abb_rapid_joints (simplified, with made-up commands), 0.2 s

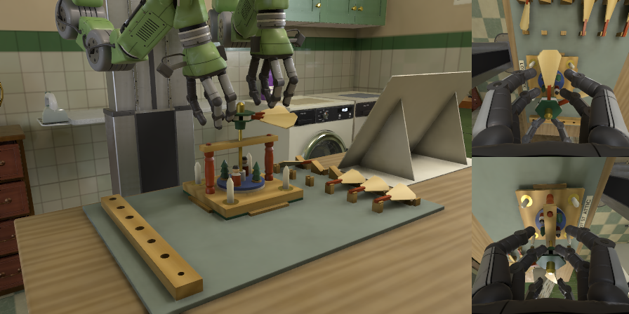R joints -12 -26 76 67 136 147 -41, 442 -57 192, 0 26 -97, -100 0 0, 47, tips 18 -31 146, 18 32 147, -18 15 147, -18 -14 147. L joints -19 -23 93 43 67 -158 -93, 446 79 220, -5 5 -100, 100 0 -5, 43, tips 18 29 147, 18 -30 147, -18 -25 147, -18 24 146. Torso joints 828. Base. Camera 1112 -437 309, -82 52 -25, 54 84 -1
T_ROB_R: MoveAbsJ [-12.0,-25.8,75.6,66.8,136.3,147.2,-40.9], v10, fine, tool0;
T_ROB_R: g_MoveTo 46.7;
T_ROB_R: Set_thumb [18.1,-31.2,146.5];
T_ROB_R: Set_index [18.4,31.6,146.6];
T_ROB_R: Set_middle [-18.4,14.9,146.7];
T_ROB_R: Set_ring [-18.4,-14.2,146.9];
T_ROB_L: MoveAbsJ [-19.1,-23.3,93.3,43.0,67.1,-158.4,-92.9], v10, fine, tool0;
T_ROB_L: g_MoveTo 42.6;
T_ROB_L: Set_thumb [18.4,28.8,146.8];
T_ROB_L: Set_index [18.4,-29.8,146.8];
T_ROB_L: Set_middle [-18.4,-24.8,146.6];
T_ROB_L: Set_ring [-18.4,24.4,146.2];
Set_torso [827.6];
Set_base [0.0,0.0,0.0];

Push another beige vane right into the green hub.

T_ROB_R: MoveAbsJ [-12.1,-26.5,77.6,65.3,136.5,146.8,-40.6], v40, fine, tool0;
T_ROB_R: g_MoveTo 46.9;
T_ROB_R: Set_thumb [18.1,-31.9,146.3];
T_ROB_R: Set_index [18.4,31.2,146.5];
T_ROB_R: Set_middle [-18.4,14.7,147.0];
T_ROB_R: Set_ring [-18.4,-13.4,146.9];
T_ROB_L: MoveAbsJ [-8.7,-27.0,91.5,52.3,72.4,-156.5,-102.0], v300, fine, tool0;
T_ROB_L: g_MoveTo 40.5;
T_ROB_L: Set_thumb [18.4,28.1,146.8];
T_ROB_L: Set_index [18.4,-27.9,146.8];
T_ROB_L: Set_middle [-18.4,-27.2,146.6];
T_ROB_L: Set_ring [-18.4,27.4,146.2];
Set_torso [824.4];
